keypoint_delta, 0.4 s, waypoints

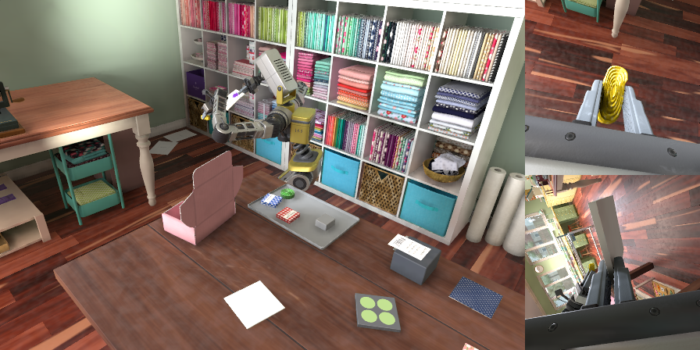R -135 756 2439, -73 46 -51, 37 89 26, 6. L -315 782 2082, -48 75 45, 68 1 73, 26. Base. Camera 962, 1 49 87, 100 -2 0

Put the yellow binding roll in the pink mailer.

R500500500502505501498494498 L500500500497500496503500503 B632511598
